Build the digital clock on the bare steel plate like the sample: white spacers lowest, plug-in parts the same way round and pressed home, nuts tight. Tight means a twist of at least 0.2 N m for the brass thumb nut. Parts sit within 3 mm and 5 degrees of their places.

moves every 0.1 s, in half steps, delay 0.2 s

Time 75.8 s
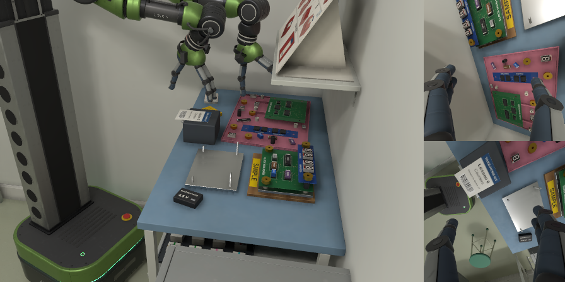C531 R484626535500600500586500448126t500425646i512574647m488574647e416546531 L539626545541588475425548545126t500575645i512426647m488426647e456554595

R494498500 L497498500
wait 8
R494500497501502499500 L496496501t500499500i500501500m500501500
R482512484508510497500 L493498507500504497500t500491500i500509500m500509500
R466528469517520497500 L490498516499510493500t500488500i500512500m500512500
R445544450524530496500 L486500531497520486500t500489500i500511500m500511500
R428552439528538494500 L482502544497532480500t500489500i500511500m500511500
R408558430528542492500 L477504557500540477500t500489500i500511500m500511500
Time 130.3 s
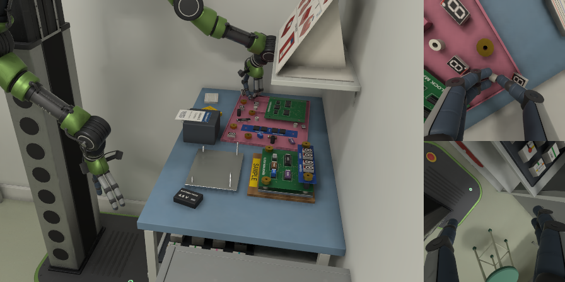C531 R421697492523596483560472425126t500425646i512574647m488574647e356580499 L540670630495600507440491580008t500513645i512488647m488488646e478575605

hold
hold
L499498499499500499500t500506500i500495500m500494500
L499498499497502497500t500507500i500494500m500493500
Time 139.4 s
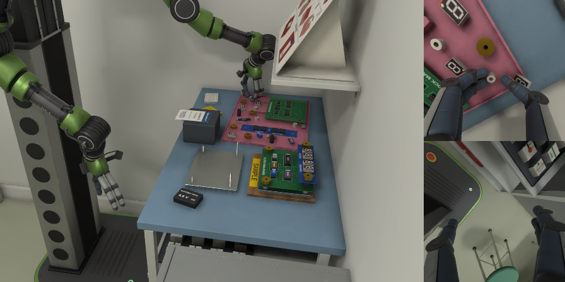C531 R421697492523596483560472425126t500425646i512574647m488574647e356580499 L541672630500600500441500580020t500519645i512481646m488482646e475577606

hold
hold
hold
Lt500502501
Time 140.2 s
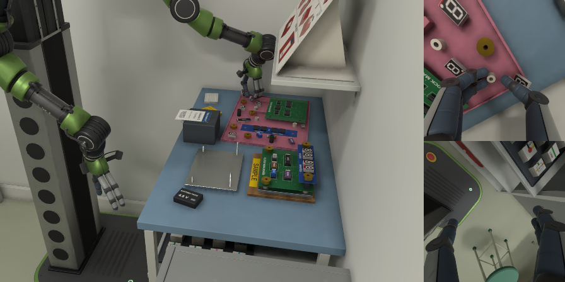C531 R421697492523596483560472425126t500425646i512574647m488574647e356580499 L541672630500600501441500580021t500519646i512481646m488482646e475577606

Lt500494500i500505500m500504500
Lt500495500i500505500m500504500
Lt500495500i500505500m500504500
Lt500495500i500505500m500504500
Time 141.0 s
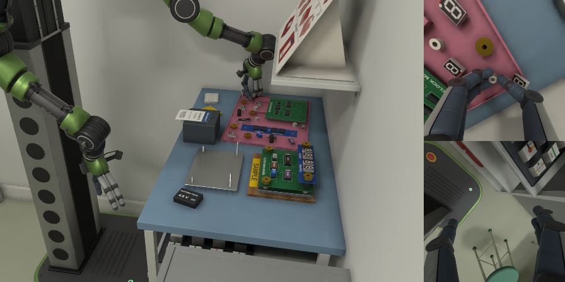C531 R421697492524596483560472425126t500425646i512574647m488574647e356580499 L540672631500600501440499580005t500512646i512490647m488489647e475577607

Lt500491496i500506497m500506497
hold
Lm500506498
hold
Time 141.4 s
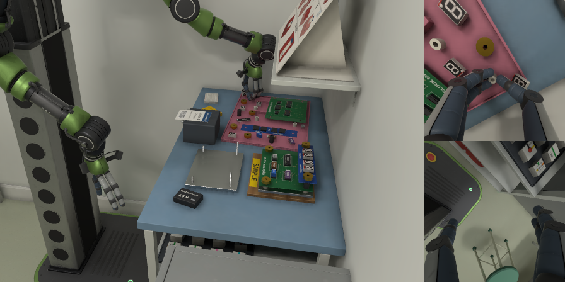C531 R421697492523596483560472425126t500425646i512574647m488574647e356580499 L541672630500600500441500580003t500511645i512491646m488490646e475577607

hold
L494482492
L489462477499496499500
L478454438499486496500
L466460398497476492500
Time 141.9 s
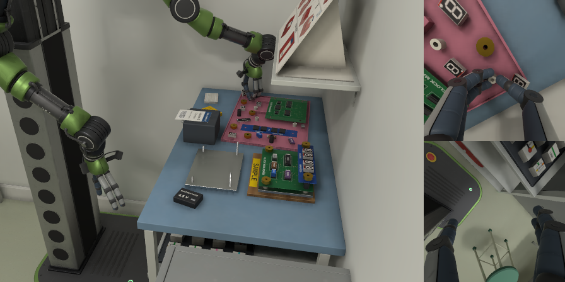C531 R422697492523596483560472425126t500425646i512574647m488574647e356580499 L540670629500600500440500580003t500511645i512491646m488489646e472579606

L462476366497470489500
L468486351494466486500
L479494346492462483500
L490498346490456482500
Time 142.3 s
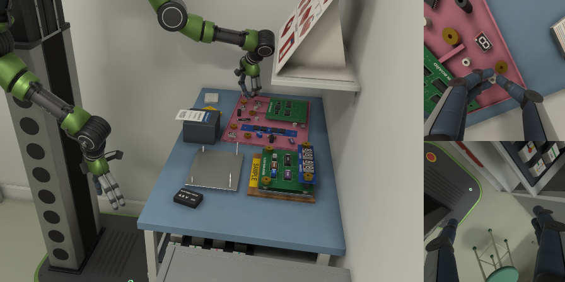C531 R421697492523596483560472425126t500425646i512574647m488574647e356580499 L535665610506600499429505570003t500511645i512491646m488489646e461585599

L493504346487448484500
L489510347487442490500
L482510349486434497500
L473506349486430503500
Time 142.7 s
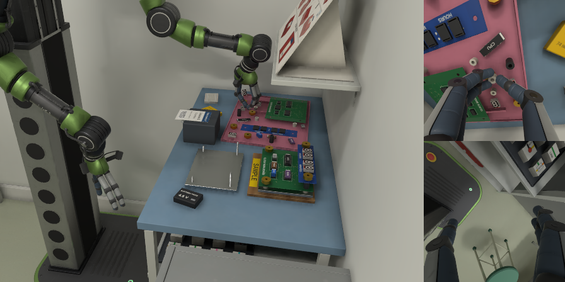C531 R421697492523596483560472425126t500425646i512574647m488574647e356580499 L534665584516599497413516547003t500511645i512491646m488489646e458586593

L464498350489430508500
L452492353491432514500
L444486356496440518500
L434486360497446520500
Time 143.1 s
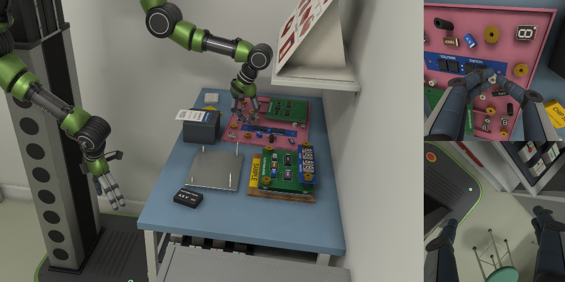C531 R422697492523596483560472425126t500425646i512574647m488574647e356580499 L529666559515599498401515508003t500511645i512491646m488489646e460585586

L425482365499454518500
L418482370499460516500
L413484373499464513500
L411490374497468508500
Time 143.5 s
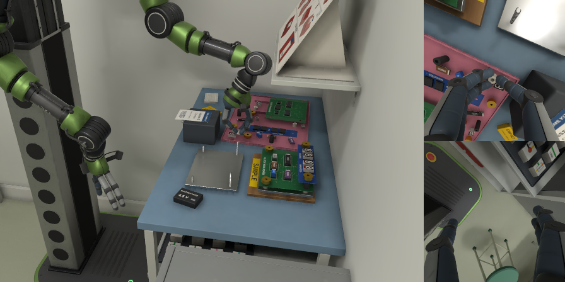C531 R422697492523596483560472425126t500425646i512574647m488574647e356580499 L519663538506600500402506483003t500511645i512491646m488489646e459584579

L413496373497470506500t500493498m500507497
L417502371497470503500
L420504368499470501500
L423506368499470501500
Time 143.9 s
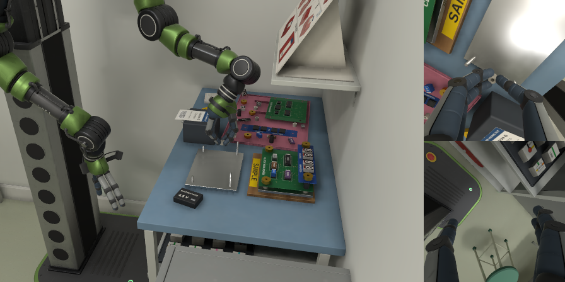C531 R421697492523596483560472425126t500425646i512574647m488574647e356580499 L503662514501600501407501463003t500511645i512491646m488490646e454584573

L428506377499474501500
L437506391497476500500
L451504414497482500500
L463504438499486499500
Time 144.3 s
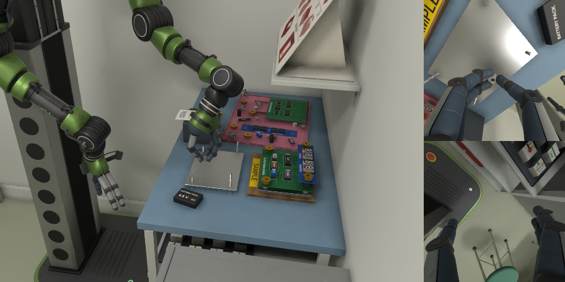C531 R421697492523596483560472425126t500425646i512574647m488574647e356580499 L491663493500600501414500449003t500511645i512491646m488490646e452581564

L479502465
hold
L497498497497498500500
hold
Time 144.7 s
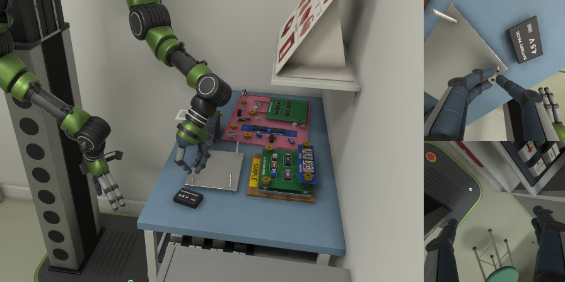C531 R421697492523596483560472425126t500425646i512574647m488574647e356580499 L486664484500600501418501443003t500511645i512491646m488490646e452579559

hold
L499498501500500500500
L500498503
L500496503
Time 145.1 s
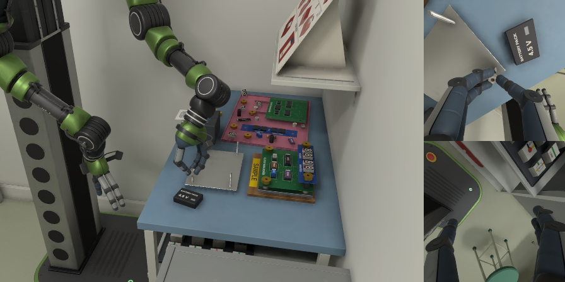C531 R421697492523596483560472425126t500425646i512574647m488574647e356580499 L486664484500600500418500443003t500511645i512491646m488490646e451580559

L501494504
hold
hold
hold
hold
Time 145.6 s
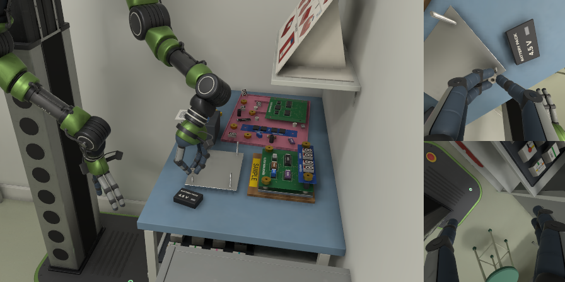C531 R421697492523596483560472425126t500425646i512574647m488574647e356580499 L486663484500600500418500443003t500511645i512491646m488490646e451580560

hold
hold
L499500504
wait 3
L499498501
hold
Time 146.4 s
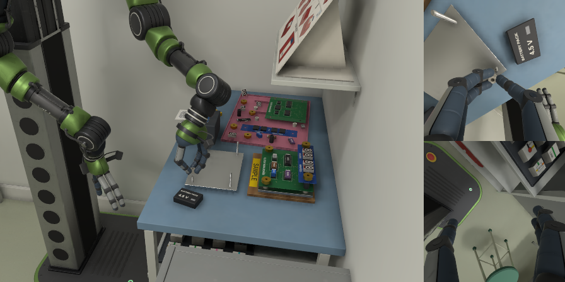C531 R421697492523596483560472425126t500425646i512574647m488574647e356580499 L486663485500600500418500443003t500511645i512491646m488490646e451580560

hold
L499500499
L497502494501500496500
L497506492504500493500
L497506489506500492500
L497508492504500493500
L497508494
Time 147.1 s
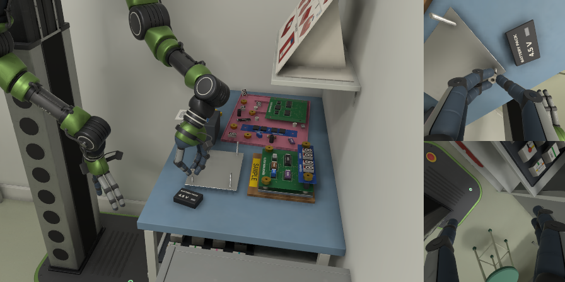C531 R421697492523596483560472425126t500425646i512574647m488574647e356580499 L486664483503600502418504443003t500511645i512491646m488490646e451579558

L499508499
L499508501
L499510501
L499510501
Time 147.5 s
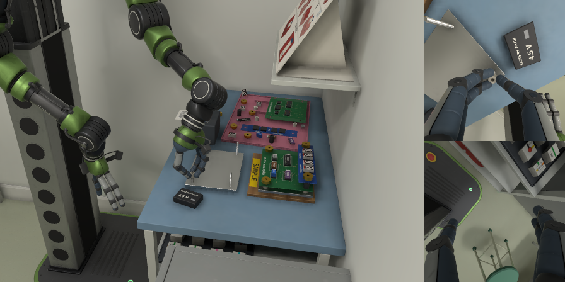C531 R421697492523596483560472425126t500425646i512574647m488574647e356580499 L486666482505600503418506443003t500511645i512491646m488490646e451578557

L499508501
hold
hold
hold
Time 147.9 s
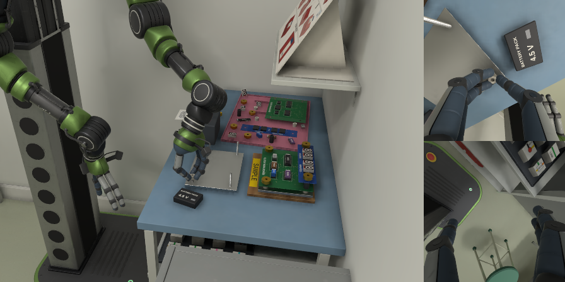C531 R421697492523596483560472425126t500425646i512574647m488574647e356580499 L486667482505600503418506443003t500511645i512491646m488490646e452577556

L499512504
L499522504501500499500
L499520501
L499510501
hold
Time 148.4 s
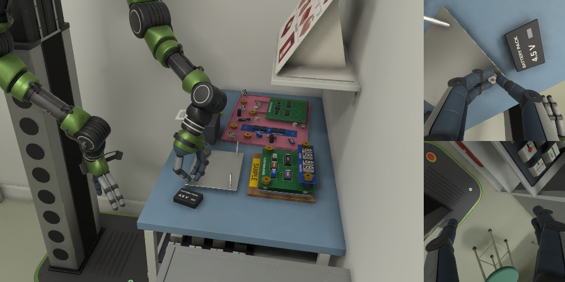C531 R421697492523596483560472425126t500425646i512574647m488574647e356580499 L486670482505600504418506443003t500511645i512491646m488490646e453576554

hold
L500500503t500497499i500503500m500503499
L499498501t500499500i500501500m500501500
Lt500502500i500499500m500499500
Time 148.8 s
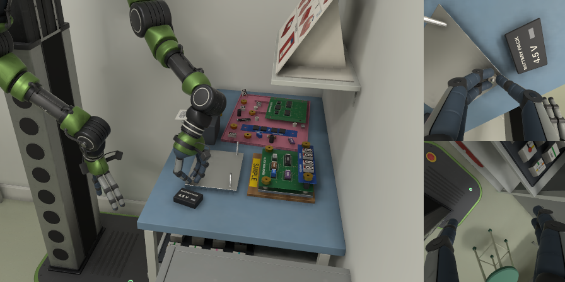C531 R421697492523596483560472425126t500425646i512574647m488574647e356580499 L486670482505600504418507443003t500511645i512491646m488489646e453576554

L499494501t500503500i500498499m500497500
L499474501t500504499i500496499m500496499
L500452506500498500500t500507500i500492500m500493500
L508442520500494500500m500495500
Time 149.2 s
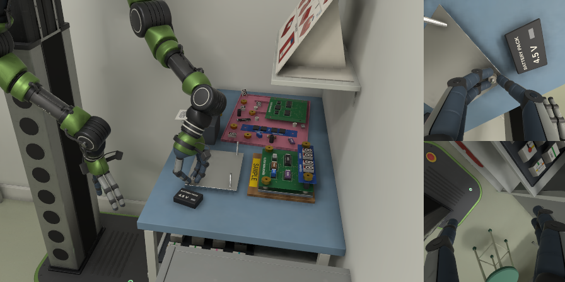C531 R421697492523596483560472425126t500425646i512574647m488574647e356580499 L486669482505600504418507443009t500514645i512488646m488487646e453577555

L520448542499488501500
L541464578497476500500
L561480609497464500500
L573496633497456500500
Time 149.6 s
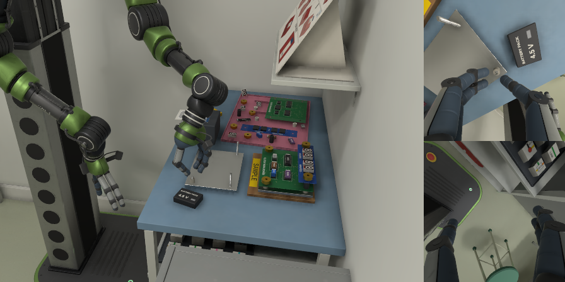C531 R421697492524596483560472425126t500425646i512574647m488574647e356580499 L488661486505600504420506440020t500519645i512482647m488482646e449582563

L579504642497454500500
L577508643497454500500
L577508640497454500500
L577508640497454500500
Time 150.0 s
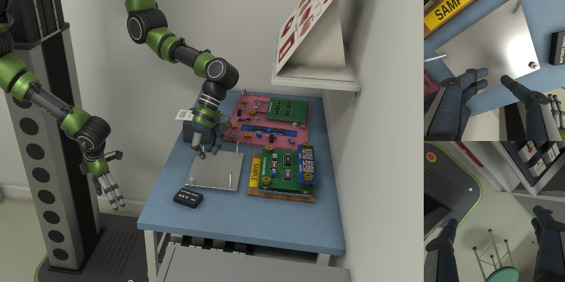C531 R421697492523596483560472425126t500425646i512574647m488574647e356580499 L502660510504600502440504420021t500520645i512481647m488482646e446588578

L577508640497454500500
L577510640499454501500
L577510640500454500500
L577510640500454500500
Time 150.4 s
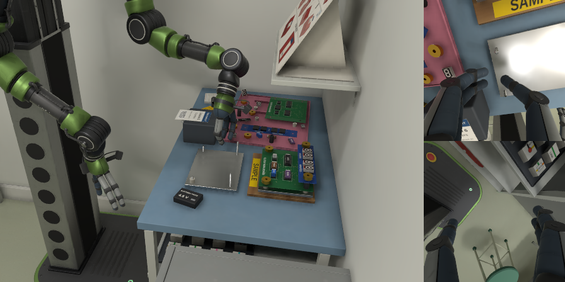C531 R421697492523596483560472425126t500425646i512574647m488574647e356580499 L515662534502600501464502407021t500520645i512481647m488482646e444591588

L577510640500454500500
L577510640499454501500
L577508637499454501500
L572508629500458500500
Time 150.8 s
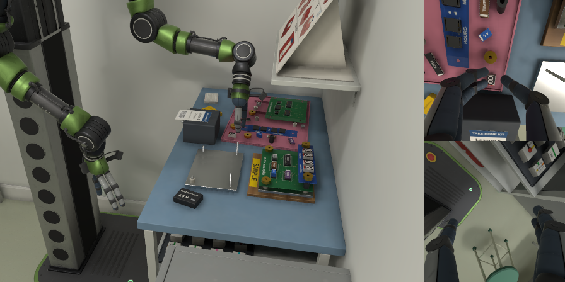C531 R421697492523596483560472425126t500425646i512574647m488574647e356580499 L527664555501600501487501401021t500520645i512481647m488482646e447590594

L563506615500462500500
L549504592500470500500
L535502567500478500500
L518502538
